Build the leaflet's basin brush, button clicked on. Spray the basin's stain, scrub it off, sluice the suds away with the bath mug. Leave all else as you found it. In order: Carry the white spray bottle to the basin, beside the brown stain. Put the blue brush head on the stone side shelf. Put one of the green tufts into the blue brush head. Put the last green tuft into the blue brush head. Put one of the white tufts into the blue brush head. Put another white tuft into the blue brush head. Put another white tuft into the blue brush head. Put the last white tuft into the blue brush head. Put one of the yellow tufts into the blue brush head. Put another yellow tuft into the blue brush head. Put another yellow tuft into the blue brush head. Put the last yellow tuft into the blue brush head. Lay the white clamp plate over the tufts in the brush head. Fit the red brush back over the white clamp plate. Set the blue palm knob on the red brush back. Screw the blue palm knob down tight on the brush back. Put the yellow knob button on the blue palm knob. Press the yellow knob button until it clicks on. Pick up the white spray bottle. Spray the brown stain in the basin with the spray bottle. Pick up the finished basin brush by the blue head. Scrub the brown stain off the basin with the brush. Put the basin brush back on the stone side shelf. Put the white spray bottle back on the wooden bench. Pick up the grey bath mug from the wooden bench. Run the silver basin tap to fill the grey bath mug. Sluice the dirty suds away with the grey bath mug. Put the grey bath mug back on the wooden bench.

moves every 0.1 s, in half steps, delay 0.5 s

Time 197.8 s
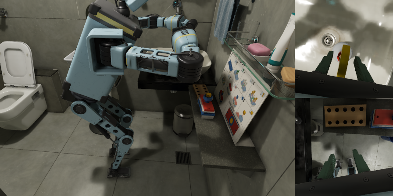C535 R555615483520598503518500402044e541571405 L585624599503597526599500489052e513573618

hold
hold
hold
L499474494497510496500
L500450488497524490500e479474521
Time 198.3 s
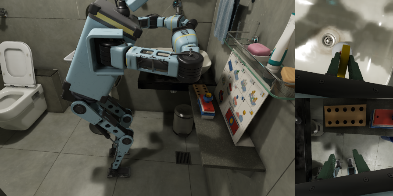C535 R555615483520598503518500402044e541571405 L585624599503597526599500489021e513573618

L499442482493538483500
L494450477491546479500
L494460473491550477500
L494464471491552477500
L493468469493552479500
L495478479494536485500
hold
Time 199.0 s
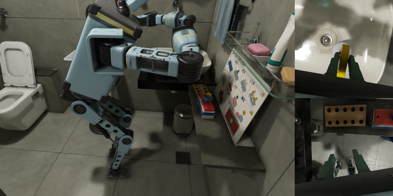C535 R555615483520598504518500402044e541571405 L584615596517596520594490469023e507569624

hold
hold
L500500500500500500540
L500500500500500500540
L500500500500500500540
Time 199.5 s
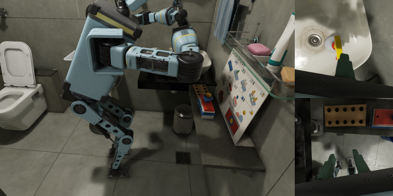C535 R555615483520598504518500402044e541571405 L583607590539592503571472436000e498569631

L500500500500500500532
hold
hold
L503506504503492506500
L505518507508478515500
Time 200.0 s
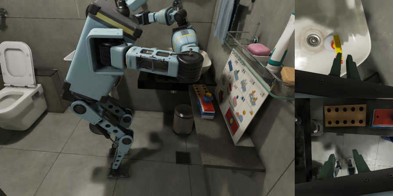C535 R555615483520598503518500402044e541571405 L583607590539592502571472436028e498569631

L508530511514468524500
L510534513516462528500
L508538513514464526500
L506542513511474519500
L506548515508484511500
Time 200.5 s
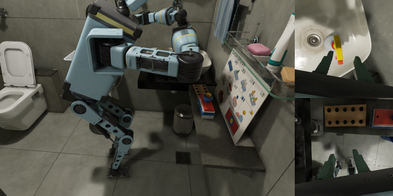C535 R555615483520598503518500402044e541571405 L583608590536593505575475439052e501569629

L506550515
L503538510500498500460
L501520504500500500460
L500504500500500500460
L500500500500500500470
